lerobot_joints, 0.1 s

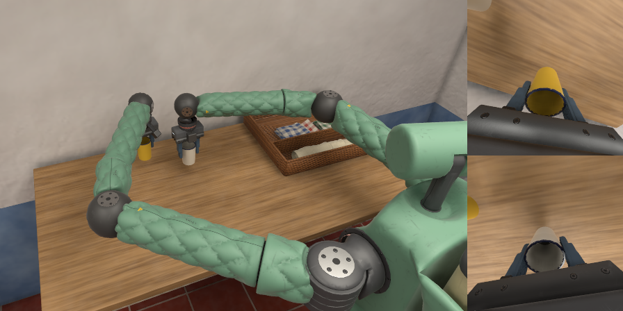R joints 93 0 -90 68 -88 90 69, 849 247 96, 1 1 -100, -2 -100 -1, 57. L joints 92 47 -91 78 85 -83 36, 960 388 97, 17 1 -99, -7 100 0, 56. Torso joints 535. Base. Camera -225 696 1019, 67 -40 -63, -49 -87 4
{"right_j1.pos": 92.5, "right_j2.pos": 0.1, "right_j3.pos": -90.4, "right_j4.pos": 67.7, "right_j5.pos": -88.3, "right_j6.pos": 89.7, "right_j7.pos": 68.6, "right_grip.pos": 52, "left_j1.pos": 92.5, "left_j2.pos": 46.7, "left_j3.pos": -90.7, "left_j4.pos": 78.3, "left_j5.pos": 85.1, "left_j6.pos": -83.0, "left_j7.pos": 36.1, "left_grip.pos": 51, "t1.pos": 535.2, "forward.pos": 0.0, "left.pos": 0.0, "turn_left.pos": 0.0}

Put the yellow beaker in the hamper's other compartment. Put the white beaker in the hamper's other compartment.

{"right_j1.pos": 93.6, "right_j2.pos": 1.4, "right_j3.pos": -89.8, "right_j4.pos": 68.9, "right_j5.pos": -87.5, "right_j6.pos": 90.8, "right_j7.pos": 69.0, "right_grip.pos": 49, "left_j1.pos": 93.6, "left_j2.pos": 46.4, "left_j3.pos": -90.3, "left_j4.pos": 78.5, "left_j5.pos": 85.6, "left_j6.pos": -84.4, "left_j7.pos": 36.6, "left_grip.pos": 49, "t1.pos": 539.8, "forward.pos": 0.0, "left.pos": 0.0, "turn_left.pos": 0.0}
